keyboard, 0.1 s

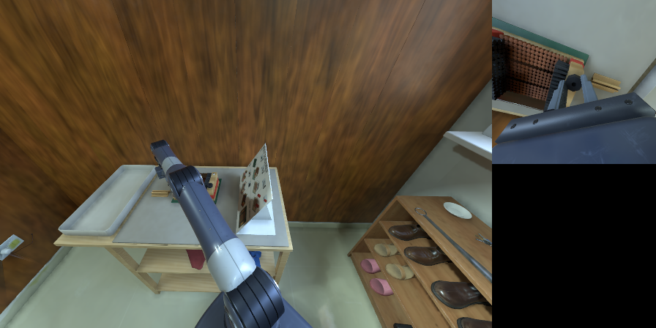R -397 634 650, 0 100 0, -82 1 -57, 29. Base. Camera 1566, 0 61 79, 100 0 0

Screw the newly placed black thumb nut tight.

> e12 x28
